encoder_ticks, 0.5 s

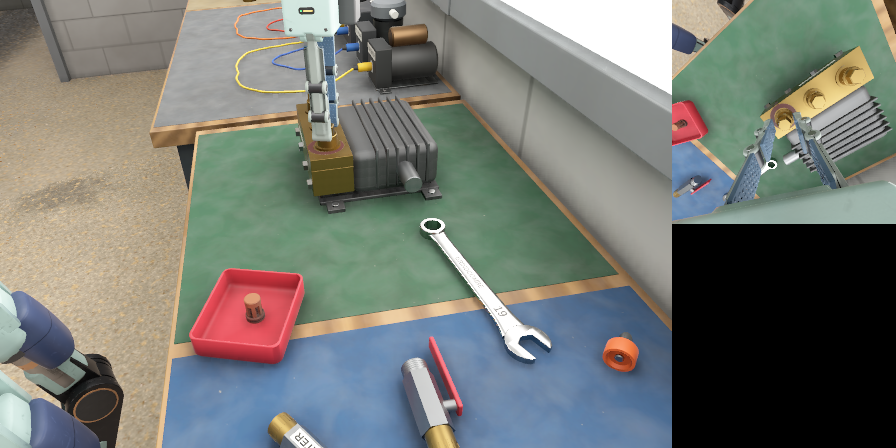R joints -3 36 -16 102 13 44 23, 520 -86 972, 0 -1 -100, 68 74 -1, 34. Torso joints 431. Base. Camera 200 -681 1275, 39 71 -58, 86 -51 -6
2019,2453,1866,3209,2191,2553,2310,34,431,0,0,2048

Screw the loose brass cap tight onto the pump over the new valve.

2089,2442,1957,3211,2118,2543,1998,34,431,0,0,2048
